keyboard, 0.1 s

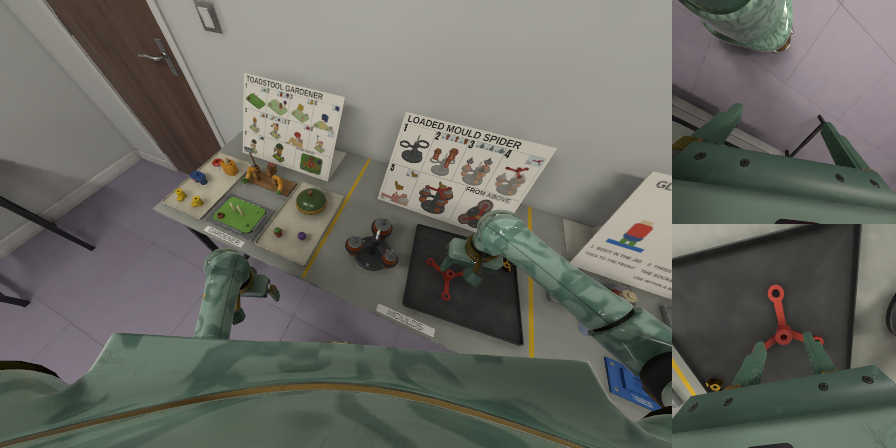R 336 597 239, 0 100 0, -95 0 30, 52. L -231 656 183, 0 100 0, -100 0 5, 110. Base. Camera 660, 0 83 55, 100 0 0

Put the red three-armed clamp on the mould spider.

R> f6
